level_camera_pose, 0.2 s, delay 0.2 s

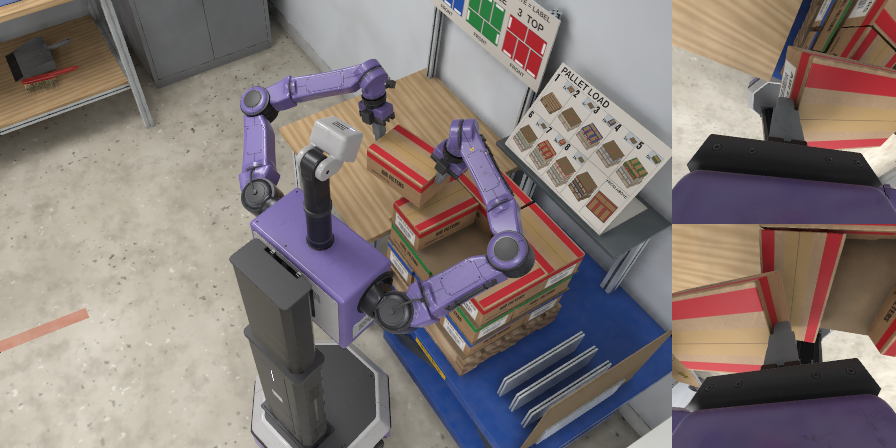R 270 1311 1134, -16 97 16, 68 22 -69, 0. L 111 1313 1295, 16 97 -15, 69 -22 -69, 0. Base. Camera 1705, -1 80 60, 100 2 0
R568828533484597516568522431000 L528828574516597485569478431000 B500500500

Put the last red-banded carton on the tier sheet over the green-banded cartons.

R568828535483597517569524431000 L529829574517597483569476431000 B501500499
